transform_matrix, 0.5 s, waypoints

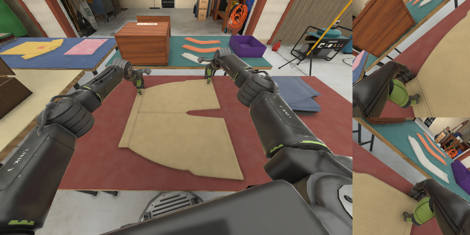R 731 -394 799, 0 0 -100, 97 -24 0, 46, tips 15 16 124, 21 77 126, 4 78 126, -12 78 122, -27 80 109. L 724 45 799, 1 0 -100, -97 24 -1, 45, tips 15 -17 124, 21 -77 126, 4 -78 125, -12 -78 122, -28 -80 109. Base. Head -14 50. Camera 99 -20 1242, 62 -15 -77, -24 -97 0
right matrix: 0.243 0.970 0.005 0.731 0.970 -0.243 0.004 -0.394 0.005 0.003 -1.000 0.799; gripper: 0.046; thumb: 0.015 0.016 0.124; index: 0.021 0.077 0.126; middle: 0.004 0.078 0.126; ring: -0.012 0.078 0.122; little: -0.027 0.080 0.109
left matrix: -0.240 -0.971 0.008 0.724 -0.971 0.240 -0.003 0.045 0.001 -0.008 -1.000 0.799; gripper: 0.045; thumb: 0.015 -0.017 0.124; index: 0.021 -0.077 0.126; middle: 0.004 -0.078 0.125; ring: -0.012 -0.078 0.122; little: -0.028 -0.080 0.109
base: 0.000 0.000 0.000
head: -0.244 0.873

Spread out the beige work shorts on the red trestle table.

right matrix: 0.243 0.970 0.004 0.730 0.970 -0.243 0.004 -0.394 0.005 0.003 -1.000 0.797; gripper: 0.045; thumb: 0.015 0.016 0.125; middle: 0.004 0.076 0.125; ring: -0.012 0.079 0.122; little: -0.027 0.081 0.109
left matrix: -0.241 -0.971 0.008 0.724 -0.971 0.241 -0.003 0.044 0.001 -0.008 -1.000 0.796; gripper: 0.046; thumb: 0.015 -0.016 0.124; ring: -0.012 -0.079 0.122; little: -0.027 -0.080 0.109
base: 0.000 -0.001 0.000
